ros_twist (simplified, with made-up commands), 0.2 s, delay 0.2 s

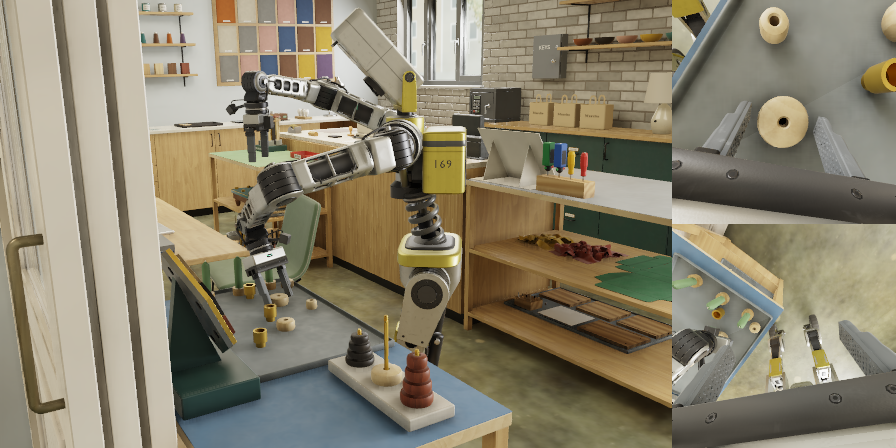R 465 -23 1183, 0 0 -100, 0 -100 0, 110. L 349 236 848, -37 21 -90, 49 87 0, 67. Base. Camera -126 1788 1417, 19 -95 -23, -98 -19 -3

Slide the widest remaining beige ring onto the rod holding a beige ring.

right_twist: {linear: {x: 0.000, y: 0.000, z: 0.000}, angular: {x: 0.00, y: 0.00, z: 0.00}}
right_gripper: {position: 0.110}
left_twist: {linear: {x: 0.000, y: 0.000, z: 0.000}, angular: {x: 0.00, y: 0.00, z: 0.00}}
left_gripper: {position: 0.044}
cmd_vel: {linear: {x: 0.000, y: 0.000}, angular: {z: 0.00}}
